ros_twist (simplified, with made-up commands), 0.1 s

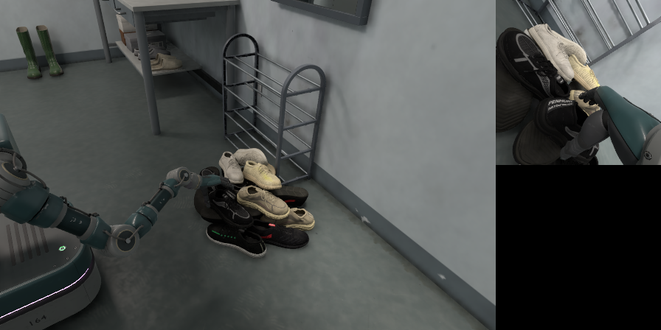R 709 -75 160, 32 -22 -92, 94 20 28, 96, tips 15 -13 123, 21 106 124, 4 106 125, -13 107 122, -28 105 102. Base. Camera 178 -1011 1057, 48 67 -57, 82 -58 2

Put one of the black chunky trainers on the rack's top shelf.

twist: {linear: {x: 0.016, y: -0.016, z: -0.053}, angular: {x: 0.00, y: 0.00, z: 0.00}}
gripper: {position: 0.096}
thumb: {thumb_x: 0.000, thumb_y: 0.000, thumb_z: 0.000}
index: {index_x: 0.000, index_y: 0.000, index_z: 0.000}
middle: {middle_x: 0.000, middle_y: 0.000, middle_z: 0.000}
ring: {ring_x: 0.000, ring_y: 0.000, ring_z: 0.000}
little: {little_x: 0.000, little_y: 0.000, little_z: 0.000}
cmd_vel: {linear: {x: 0.000, y: 0.000}, angular: {z: 0.00}}
